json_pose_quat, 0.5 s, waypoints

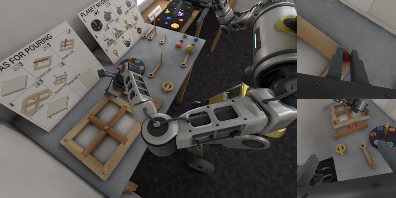R 362 -191 263, 26 85 -46, 95 -30 -1, 110. L 622 193 54, 64 15 -76, 22 -98 0, 15. Base. Camera 279 488 604, 22 -50 -84, -93 -36 -2
{"right": {"position": [0.362, -0.191, 0.263], "rotation": [0.311, -0.689, -0.504, -0.418], "gripper": 0.110}, "left": {"position": [0.622, 0.193, 0.054], "rotation": [0.040, -0.931, -0.103, -0.347], "gripper": 0.015}, "base": [0.000, 0.000, 0.000]}

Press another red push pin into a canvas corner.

{"right": {"position": [0.362, -0.190, 0.263], "rotation": [0.311, -0.690, -0.504, -0.417]}, "left": {"position": [0.621, 0.193, 0.035], "rotation": [0.039, -0.933, -0.102, -0.343], "gripper": 0.000}}
